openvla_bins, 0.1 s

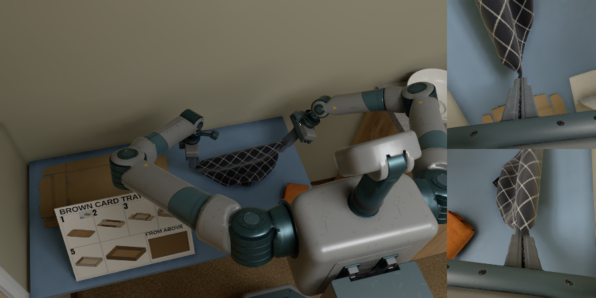R 232 -3 1791, -52 59 62, -25 -80 55, 2. L -120 58 1722, -3 58 81, 7 81 -58, 1. Base. Camera 1550, 4 -57 -82

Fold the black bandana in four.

126 125 134 128 128 128 0 127 126 134 128 128 128 0 128 128 128
